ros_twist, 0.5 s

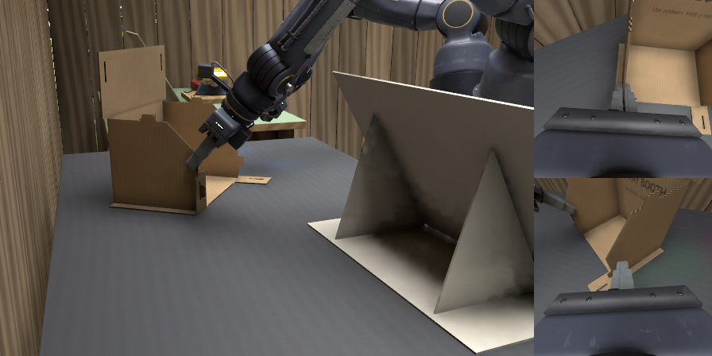R 604 -28 106, 61 55 -57, 67 -74 0, 0. L 664 228 98, 64 -16 -75, -25 -97 0, 2. Base. Camera 522 1199 351, 1 -96 -28, -100 -1 0

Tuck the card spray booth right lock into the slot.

right_twist: {linear: {x: -0.096, y: 0.047, z: -0.044}, angular: {x: 0.00, y: 0.00, z: 0.65}}
right_gripper: {position: 0.000}
left_twist: {linear: {x: 0.000, y: 0.000, z: 0.000}, angular: {x: 0.00, y: 0.00, z: 0.00}}
left_gripper: {position: 0.000}
cmd_vel: {linear: {x: 0.000, y: 0.000}, angular: {z: 0.000}}
